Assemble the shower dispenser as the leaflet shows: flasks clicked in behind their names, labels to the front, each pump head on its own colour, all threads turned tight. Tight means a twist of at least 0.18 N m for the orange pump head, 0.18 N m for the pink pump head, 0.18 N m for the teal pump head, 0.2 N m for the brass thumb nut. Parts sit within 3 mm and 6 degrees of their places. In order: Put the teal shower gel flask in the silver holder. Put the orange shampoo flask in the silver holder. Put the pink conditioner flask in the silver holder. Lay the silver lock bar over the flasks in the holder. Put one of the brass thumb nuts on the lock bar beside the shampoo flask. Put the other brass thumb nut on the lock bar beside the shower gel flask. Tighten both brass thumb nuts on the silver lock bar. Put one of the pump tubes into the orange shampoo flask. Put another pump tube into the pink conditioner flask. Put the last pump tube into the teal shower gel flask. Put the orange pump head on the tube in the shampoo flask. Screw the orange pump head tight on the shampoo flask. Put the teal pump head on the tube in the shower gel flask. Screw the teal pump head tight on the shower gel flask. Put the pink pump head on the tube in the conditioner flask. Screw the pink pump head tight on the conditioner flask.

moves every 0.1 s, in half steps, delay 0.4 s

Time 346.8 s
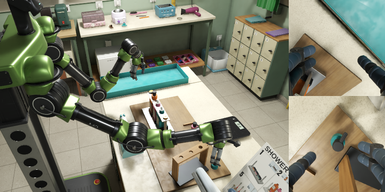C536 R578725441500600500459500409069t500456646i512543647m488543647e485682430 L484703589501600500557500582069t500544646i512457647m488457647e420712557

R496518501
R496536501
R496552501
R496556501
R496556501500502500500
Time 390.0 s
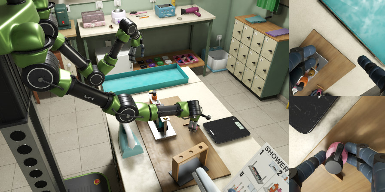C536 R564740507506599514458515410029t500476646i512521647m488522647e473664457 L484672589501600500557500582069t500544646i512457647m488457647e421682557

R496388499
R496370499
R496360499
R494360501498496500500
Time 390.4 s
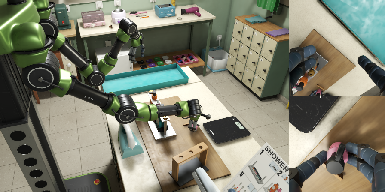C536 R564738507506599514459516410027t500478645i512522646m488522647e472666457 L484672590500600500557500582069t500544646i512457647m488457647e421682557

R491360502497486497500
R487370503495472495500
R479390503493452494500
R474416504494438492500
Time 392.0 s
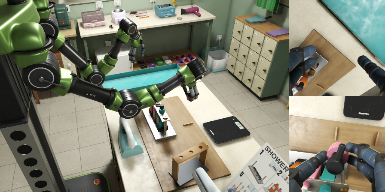C536 R553688510517598513552502415027t500478645i512522646m488522647e475661460 L484672590501600500557500582069t500544646i512457647m488457647e421682557

R470500503490452444500
R470498503486452445500
R470498503482452445500
R470498505477452448500
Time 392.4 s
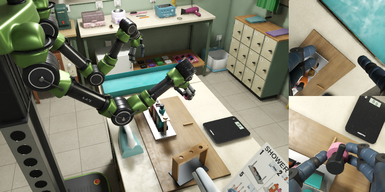C536 R549687510540589522575483436027t500478645i512522646m488522647e466671459 L484672590501600500557500582069t500544646i512457647m488457647e421682557

R470498505471454448500
R470498505466454451500
R470498505461454454500
R468498505456456457500
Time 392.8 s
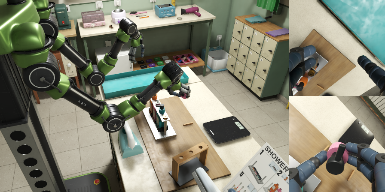C536 R545687511559575531579454460027t500478645i512522646m488522647e456679457 L484672590501600500557500582069t500544646i512457647m488457647e421682557

R468498505454456459500
R468498505451458462500
R468496505448458466500
R470496507446460469500
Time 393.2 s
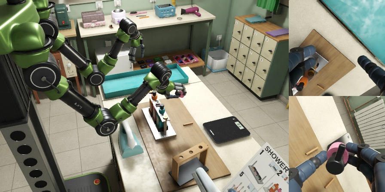C536 R541687513570562536568427492027t500478645i512522646m488522647e447684457 L484672590501600500557500582069t500544646i512457647m488457647e421682557

R470496505443460472500
R470496505442458476500
R470496505441458480500
R470494507440458484500
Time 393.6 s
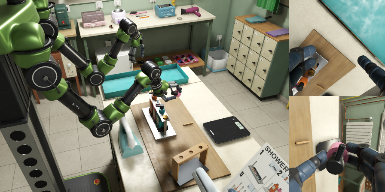C536 R536686514574556538547417530027t500478645i512522646m488522647e441687458 L484672590501600500557500582069t500544646i512457647m488457647e421682557

R470494507439458488500
R472494506440458492500
R474494506439456498500
R474494506440456503500
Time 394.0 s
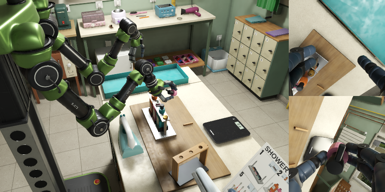C536 R531686515573558537524428565027t500478645i512522646m488522647e437688460 L484672590501600500557500582069t500544646i512457647m488457647e421682557

R474494504441454507500
R476494505442454513500
R478494505443454518500
R478494507446454522500
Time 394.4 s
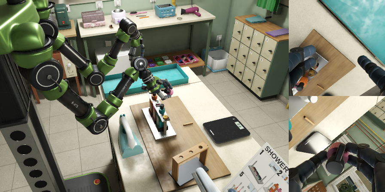C536 R526685516567567533501455589027t500478645i512522646m488522647e436687464 L484672590501600500557500582069t500544646i512457647m488457647e421682557

R478496505447454525500
R478494505451452528500
R480494506452452530500
R480496506454450532500
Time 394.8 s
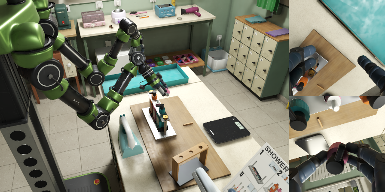C536 R522685517554581524477487596027t500478645i512522646m488522647e437685469 L484672590501600500557500582069t500544646i512457647m488457647e421682557

R480498506457448533500
R478508505462446530500
R476524505468442523500
R479542503478446515500
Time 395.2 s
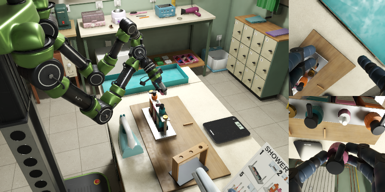C536 R518685518535593510451509587027t500478645i512522646m488522647e441681474 L484672590501600500557500582069t500544646i512457647m488457647e421682557

R484558500488460508500
R488552499495476503500
R492534498
R496514499
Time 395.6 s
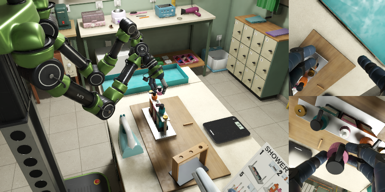C536 R515686519517598495425516564027t500478645i512522646m488522647e443678478 L484672590501600500557500582069t500544646i512457647m488457647e421682557

hold
hold
hold
hold
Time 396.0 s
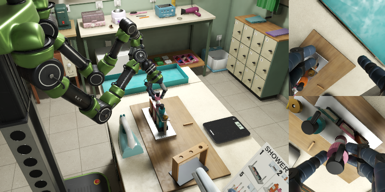C536 R512695520514599492414516548027t500478645i512522646m488522647e439682474 L484672590501600500557500582069t500544646i512457647m488457647e421682557

hold
R499500496
R501500496
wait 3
R498498498500498500500
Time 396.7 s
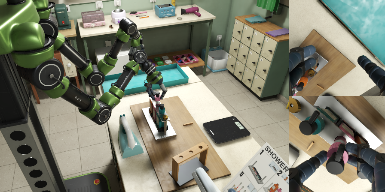C536 R512695520514599493414516548027t500478645i512522646m488522647e439682474 L484672590501600500557500582069t500544646i512457647m488457647e421682557

R498500498502496502500
R497502495503496503500
R497504495
R497508495
R498510498
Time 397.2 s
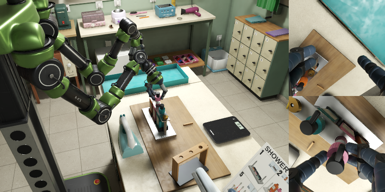C536 R513696520514599493413516547027t500478645i512522646m488522647e439682474 L484672590501600500557500582069t500544646i512457647m488457647e421682557

R498512498
R498512498
R498512498
R498512498
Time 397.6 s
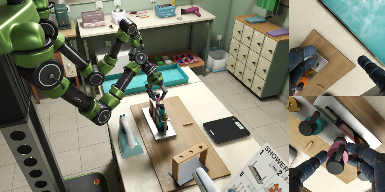C536 R513697519513599494412514546027t500478645i512522646m488522647e438683473 L484672590501600500557500582069t500544646i512457647m488457647e421682557

R498512498
R498512498
R498512498
R498512498
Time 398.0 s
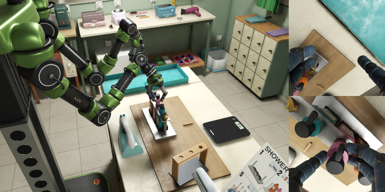C536 R513699519513599494412514546027t500478645i512522646m488522647e438683472 L484672590501600500557500582069t500544646i512457647m488457647e421682557

R498512498
R498512498
R498510498
hold
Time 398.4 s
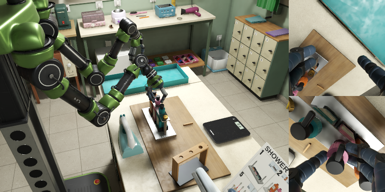C536 R513701519513599494412514546027t500478645i512522646m488522647e437684472 L484672590501600500557500582069t500544646i512457647m488457647e421682557

R498498498
hold
hold
hold
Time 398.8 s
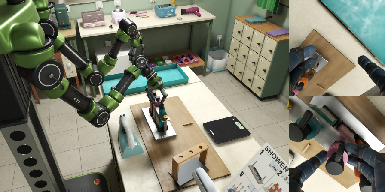C536 R513703519513599494413514546027t500478645i512522646m488521646e437684471 L484672590501600500557500582069t500544646i512457647m488457647e421682557

hold
hold
Rt500504499i500498500m500497500
Rt500501500i500499500m500499500
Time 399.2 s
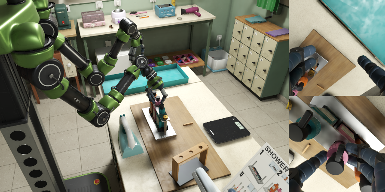C536 R513703519513599494412514546027t500478645i512522646m488521647e437684471 L484672590501600500557500582069t500544646i512457647m488457647e421682557

Rt500499500i500501500m500501500
Rt500498500i500502500m500502500
Rt500497500i500504500m500503500
Rt500496500i500505500m500504500
Rt500488500i500512500m500512500
Rt500482500i500517500m500518500
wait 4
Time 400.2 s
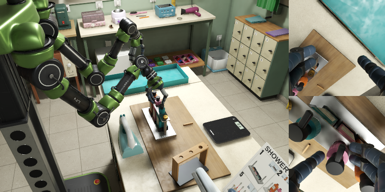C536 R513703519513599494412514546045t500468646i512531647m488530647e437684471 L484672590501600500557500582069t500544646i512457647m488457647e421682557

R498498498500498500500
R498498498501488504500
R498498498503478507500
R498500498504470509500
R499500496504466511500
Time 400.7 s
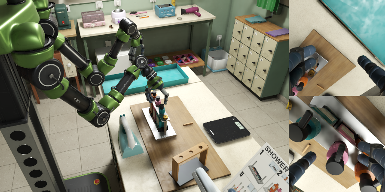C536 R513703519513599494412514546069t500456646i512542647m488542647e437684471 L484672590501600500557500582069t500544646i512457647m488457647e421682557

R501500496504466511500
R500498498503466513500
R500498498503466513500
R495496495502468511500
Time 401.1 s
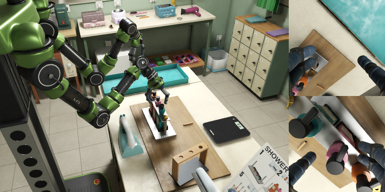C536 R513703519510599497407510535069t500456646i512542646m488542647e437684470 L484672590501600500557500582069t500544646i512457647m488457647e421682557

R477484476501478506500
R457472455
R438464457
R429466471
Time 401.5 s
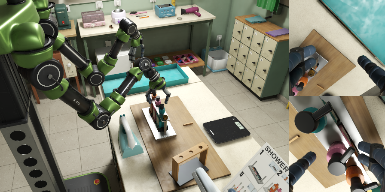C536 R513703519502600499401502515069t500456646i512542646m488542647e438685468 L484672590501600500557500582069t500544646i512457647m488457647e421682557

R429476496500500502500
R437488514
R451498534
R466500548
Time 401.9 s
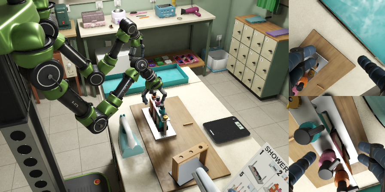C536 R506698514501600500400501508069t500456646i512542646m488542647e435687464 L484672590501600500557500582069t500544646i512457647m488457647e421682557

R487500557
R507500557
R530500546
R548500532
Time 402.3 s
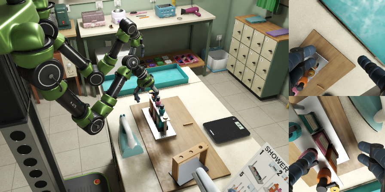C536 R496697517500600500400500508070t500455646i512542646m488542647e431689464 L484672590501600500557500582069t500544646i512457647m488457647e421682557

R557498509
R556498486
R547500464
R532500448t500498500
